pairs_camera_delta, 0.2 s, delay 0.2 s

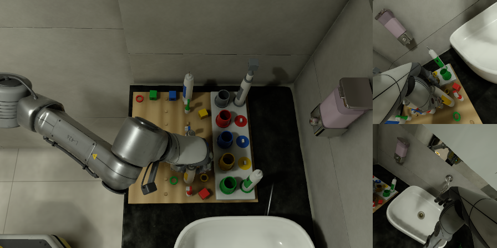R -28 278 466, -5 39 92, 100 2 5, 104, tips 9 -10 133, 25 112 135, 7 113 135, -11 113 131. L 10 108 831, -4 39 92, -98 16 -12, 18, tips 16 -33 134, 26 -69 135, 7 -67 135, -11 -43 67. Camera 926, 5 -39 -92

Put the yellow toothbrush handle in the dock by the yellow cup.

R: position x=+0 y=+0 z=+0 rotation rx=+0.1 ry=+0.1 rz=+0.0 | L: position x=+4 y=-11 z=-22 grip=-15 thumb thumb_x=+2 thumb_y=-21 thumb_z=-7 index index_x=-2 index_y=+12 index_z=-3 middle middle_x=+0 middle_y=+11 middle_z=-4 ring ring_x=+0 ring_y=-1 ring_z=-4
